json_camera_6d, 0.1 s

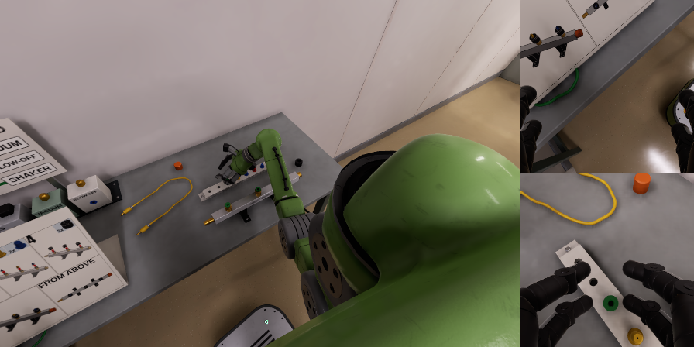R -142 1 846, -68 40 62, 10 -78 62, 29, tips 18 -23 147, 18 22 147, -18 23 146, -18 -23 147. L -534 459 449, -3 1 100, 97 26 3, 126, tips 18 74 147, 18 -74 147, -18 -74 147, -18 74 147. Base. Head -37 52. Camera 746, 0 -62 -79
{"right": {"position": [-0.142, 0.001, 0.846], "rotation": [-0.729, -0.483, -0.485, 0.102, -0.777, 0.621], "gripper": 0.029, "thumb": [0.018, -0.023, 0.147], "index": [0.018, 0.022, 0.147], "middle": [-0.018, 0.023, 0.146], "ring": [-0.018, -0.023, 0.147]}, "left": {"position": [-0.534, 0.459, 0.449], "rotation": [0.259, -0.966, 0.013, 0.966, 0.259, 0.026], "gripper": 0.126, "thumb": [0.018, 0.074, 0.147], "index": [0.018, -0.074, 0.147], "middle": [-0.018, -0.074, 0.147], "ring": [-0.018, 0.074, 0.147]}, "base": [0.000, 0.000, 0.000], "head": [-0.648, 0.905]}

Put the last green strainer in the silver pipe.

{"right": {"position": [-0.144, 0.015, 0.866], "rotation": [-0.721, -0.493, -0.486, 0.124, -0.782, 0.611], "gripper": 0.029, "thumb": [0.018, -0.023, 0.147], "index": [0.018, 0.022, 0.147], "middle": [-0.018, 0.022, 0.146], "ring": [-0.018, -0.023, 0.147]}, "left": {"position": [-0.534, 0.459, 0.449], "rotation": [0.259, -0.966, 0.013, 0.965, 0.260, 0.027], "gripper": 0.126, "thumb": [0.018, 0.074, 0.147], "index": [0.018, -0.074, 0.147], "middle": [-0.018, -0.074, 0.147], "ring": [-0.018, 0.074, 0.147]}, "base": [0.000, 0.000, 0.000], "head": [-0.647, 0.905]}
